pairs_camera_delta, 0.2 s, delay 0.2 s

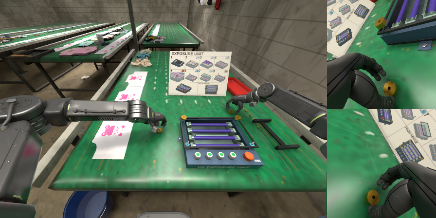R 415 1 658, 0 74 67, -49 -58 65, 40, tips 13 13 104, 20 65 106, 5 66 106, -9 34 56, -18 33 50. L -20 97 553, 0 75 67, -65 51 -57, 40, tips 13 -13 105, 20 -66 105, 5 -66 105, -8 -33 56, -18 -33 51. Base. Head 0 42. Camera 473, 0 -74 -67

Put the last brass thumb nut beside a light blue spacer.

R: position x=+0 y=+13 z=+11 rotation rx=+0.0 ry=-0.4 rz=-0.2 grip=+1 thumb thumb_x=+0 thumb_y=-1 thumb_z=+0 index index_x=+0 index_y=+1 index_z=+0 middle middle_x=+0 middle_y=+0 middle_z=+0 ring ring_x=+0 ring_y=+0 ring_z=+0 little little_x=+1 little_y=+0 little_z=-1 | L: position x=+1 y=+13 z=+11 rotation rx=+0.3 ry=+0.0 rz=+0.1 grip=+1 thumb thumb_x=+0 thumb_y=+0 thumb_z=+0 index index_x=+0 index_y=+0 index_z=+0 middle middle_x=+0 middle_y=+0 middle_z=+0 ring ring_x=+0 ring_y=+0 ring_z=+0 little little_x=+0 little_y=+0 little_z=+0 | base forward=+0 left=+0 turn_left=+0.0 | head pan=-0.1 tilt=+0.0
